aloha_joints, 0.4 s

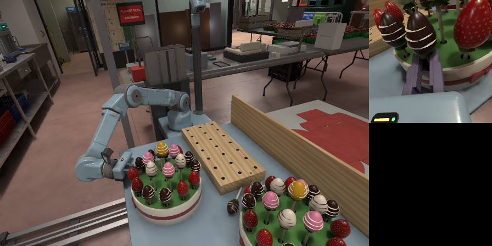R joints 52 60 10 66 30 123 12, 599 -314 82, 49 87 -1, 87 -49 0, 12. Torso joints 351. Base. Camera 1153 -314 556, -83 26 -50, 34 94 -7
[0.913, 1.039, 0.181, 1.153, 0.521, 2.145, 0.213, 0.17, 0.351, 0.000, 0.000, 0.000]

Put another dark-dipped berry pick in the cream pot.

[0.913, 1.039, 0.181, 1.153, 0.521, 2.145, 0.213, 0.28, 0.351, 0.000, 0.000, 0.000]
